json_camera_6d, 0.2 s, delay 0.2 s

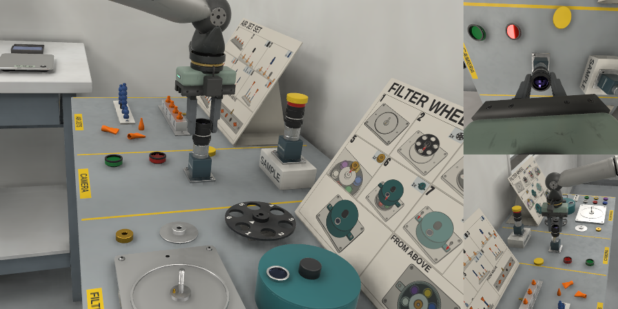R -60 -57 949, -9 92 39, 90 -9 42, 37. Camera 1292, 9 -92 -39
{"arm": {"position": [-0.060, -0.057, 0.949], "rotation": [-0.422, -0.391, 0.818, 0.902, -0.089, 0.422], "gripper": 0.037}}

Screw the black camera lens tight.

{"arm": {"position": [-0.059, -0.055, 0.949], "rotation": [0.434, -0.316, 0.843, 0.896, 0.246, -0.369], "gripper": 0.000}}
